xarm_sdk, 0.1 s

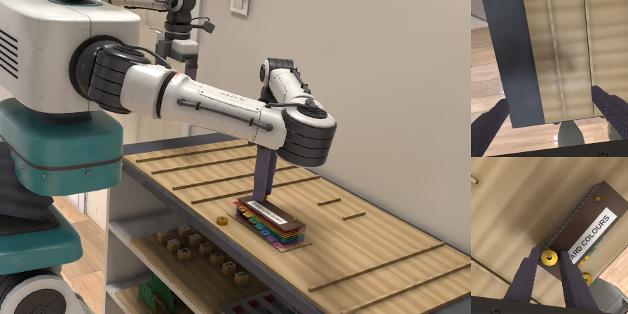R 408 -216 868, 0 0 -100, -86 -50 0, 32. L 410 179 953, 0 0 -100, 0 -100 0, 128. Base. Camera -401 -1131 1399, 58 73 -35, 80 -58 11
right.set_servo_cartesian([407.8, -216.5, 868.2, 179.8, 0.0, -59.8])
right.set_gripper_position(213)
left.set_servo_cartesian([410.1, 179.1, 952.9, 180.0, -0.1, 0.1])
left.set_gripper_position(850)
base.move(0.0, 0.0, 0.0)

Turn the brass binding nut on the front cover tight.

right.set_servo_cartesian([407.7, -216.6, 868.2, 180.2, 0.2, -32.3])
left.set_servo_cartesian([410.1, 179.2, 952.8, 180.0, -0.1, 0.1])
